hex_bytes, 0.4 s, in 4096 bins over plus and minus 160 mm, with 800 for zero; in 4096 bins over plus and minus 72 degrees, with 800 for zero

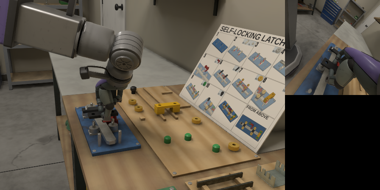R -96 327 699, -7 100 -3, -35 0 94, 4, tips 18 30 104, 18 65 105, 7 33 70, -8 28 64, -17 31 56. Base. Camera 376, 1 35 94, 100 -3 0

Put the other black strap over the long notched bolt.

7FE7F885982B81D803FFF800800800800800800800800800800800800800800800800800800
